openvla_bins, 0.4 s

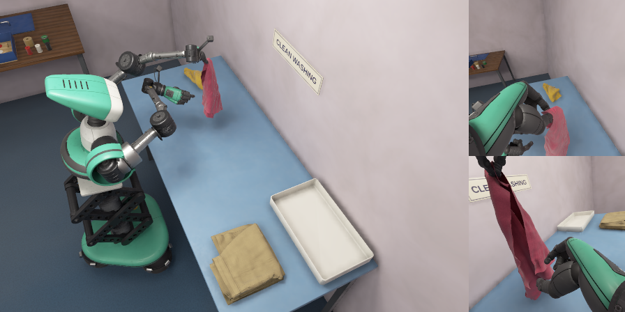R -233 -325 1881, 67 -2 74, 66 46 -59, 18, tips 15 24 125, 15 70 125, 6 43 75, -10 40 66, -22 39 60. L -138 -457 1725, 43 31 85, 49 71 -50, 0, tips 16 -43 122, 17 -53 123, 7 -45 63, -10 -43 56, -22 -42 51. Base. Camera 2320, 2 -63 -77

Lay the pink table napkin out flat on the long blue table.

141 124 148 128 128 128 48 128 128 128 128 128 128 128 128 128 128 128 128 128 128 128 128 128 128 128 128 128 0 128 128 128 128 128 128 128 128 128 128 128 128 128 128 128 128 128 128
